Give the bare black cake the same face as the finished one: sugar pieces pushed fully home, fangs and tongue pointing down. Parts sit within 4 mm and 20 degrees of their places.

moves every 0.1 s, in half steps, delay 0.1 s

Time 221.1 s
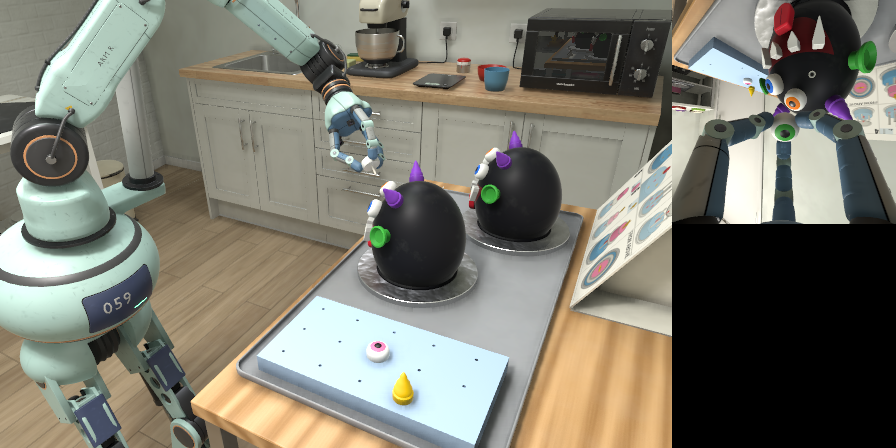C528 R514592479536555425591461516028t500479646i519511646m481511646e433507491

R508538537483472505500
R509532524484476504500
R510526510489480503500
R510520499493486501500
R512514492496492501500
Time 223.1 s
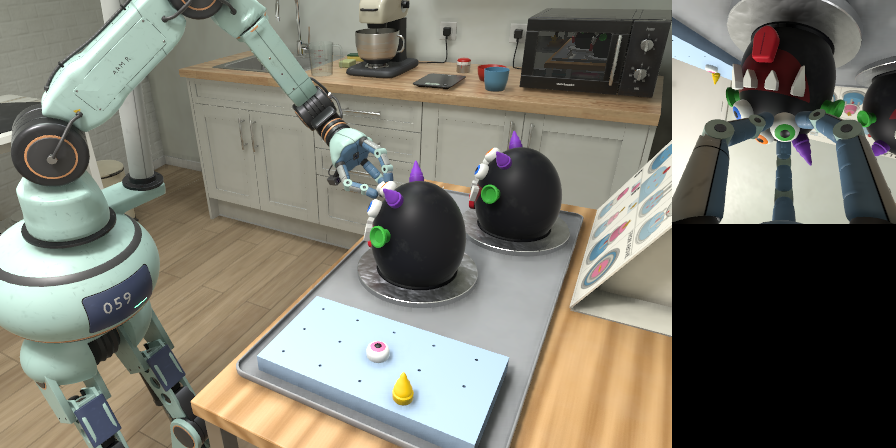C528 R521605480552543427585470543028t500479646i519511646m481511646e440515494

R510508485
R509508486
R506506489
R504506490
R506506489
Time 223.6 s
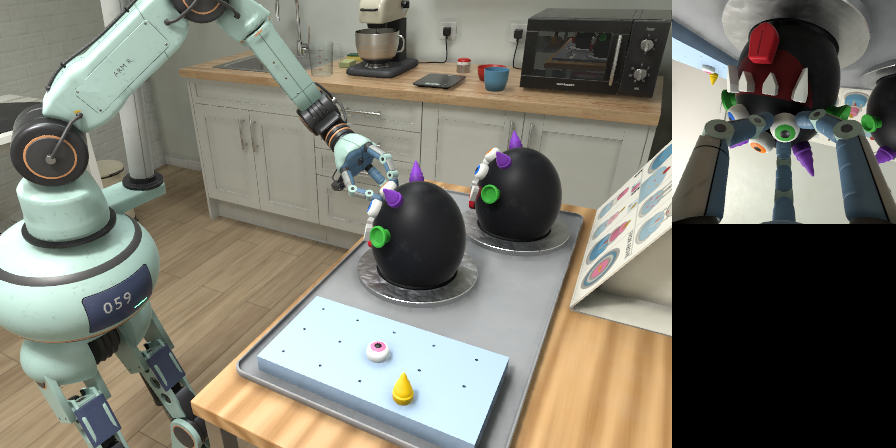C528 R523607477552543427585470543028t500479646i519512646m481511646e441516493

R507506487
hold
hold
R503504494
R500502497
R497500500
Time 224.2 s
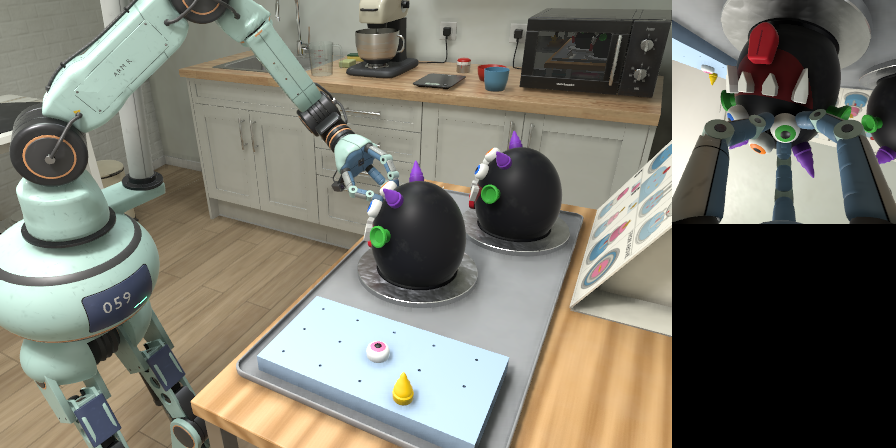C528 R523607477552543427585470543028t500479646i519512645m481511646e441516493

R497498503
R497498503
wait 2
Rt500505498i493496497m507496497
Rt500501500i499500500m501500500
R497498503t500498500i502501500m498501500
Rt500496500i503502500m497502500
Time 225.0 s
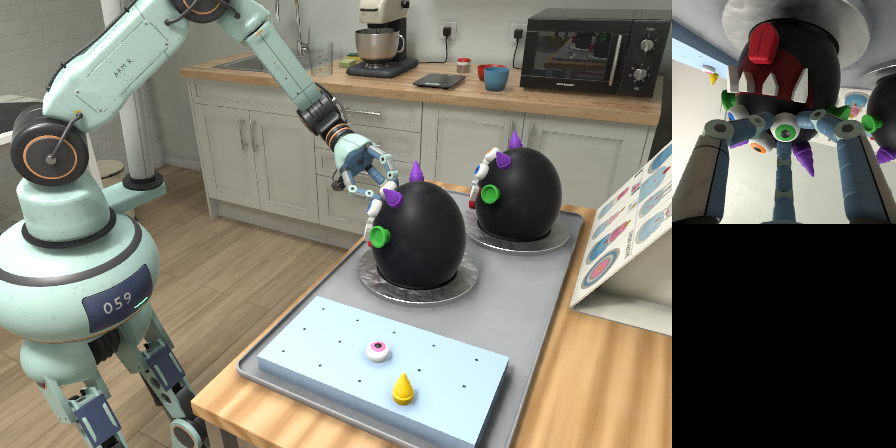C528 R523607477552543426585470543030t500478646i520513646m480512647e441516493

Rt500495500i503502500m497502500
Rm497501500
Rt500497500i501500500m498501500
Rt500498500i501500500m498501500
R496496507
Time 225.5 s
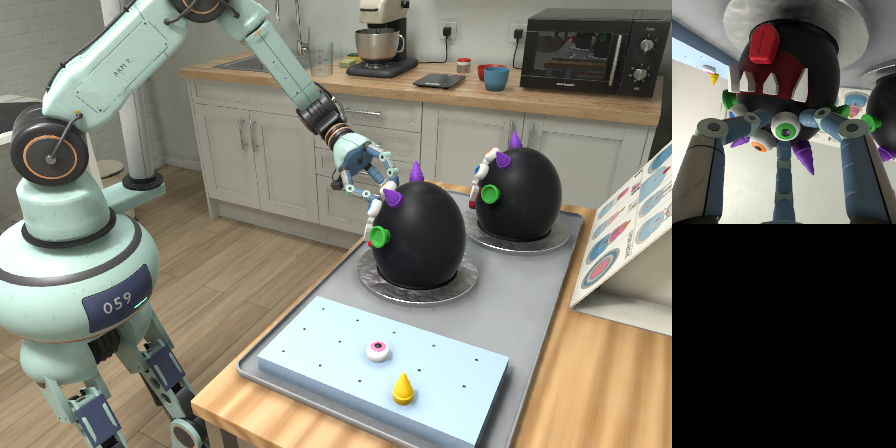C528 R522607477552543426585470543040t500472646i524514646m476514647e441516493

R485488519t500499500i501500500
R477480533
R469474543
R466472549
R465468553
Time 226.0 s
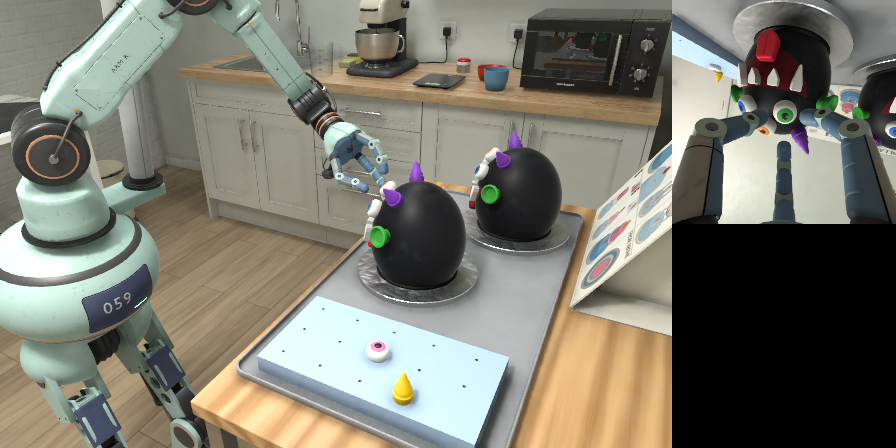C528 R516601487552543427585470543041t500472646i524514646m475514647e436512497

R466470549
R472476540
R479484531
R487488521
R491492511
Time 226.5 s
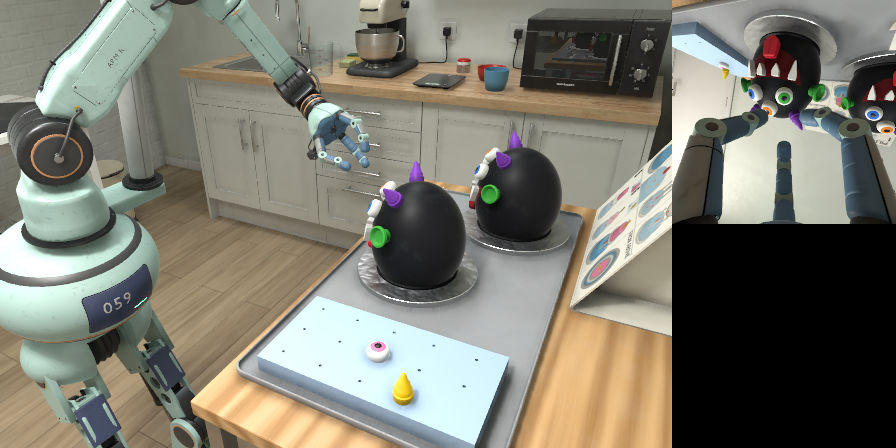C528 R509595497552544427585470543041t500472646i524514646m475514647e430509501

hold
R500500500
hold
hold
hold
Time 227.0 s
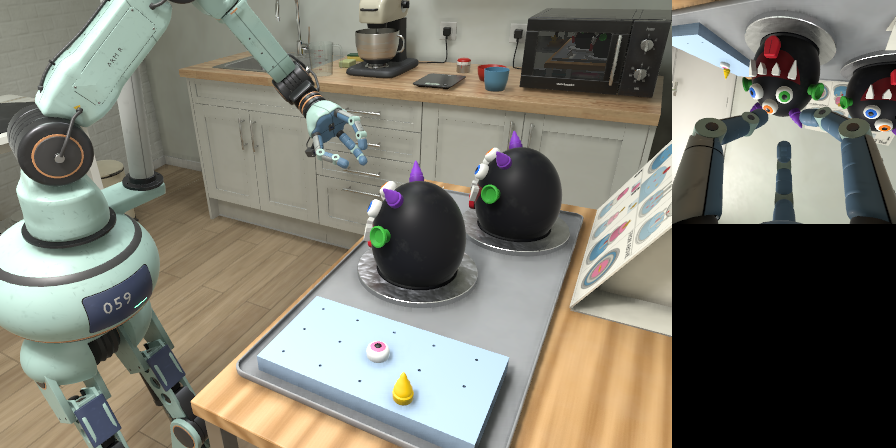C528 R508595497552544427585470543041t500472646i524514646m475514647e430508501

hold
hold
hold
hold
hold
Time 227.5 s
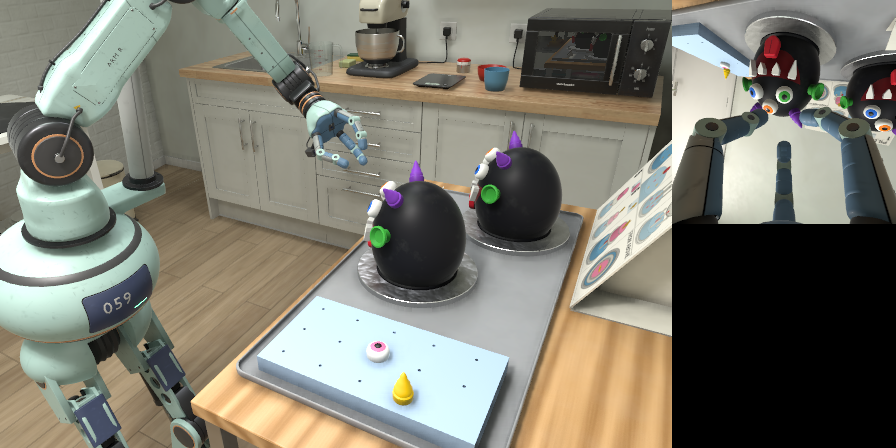C528 R508595497552544427585470543041t500472646i524514646m475514647e430508501

done
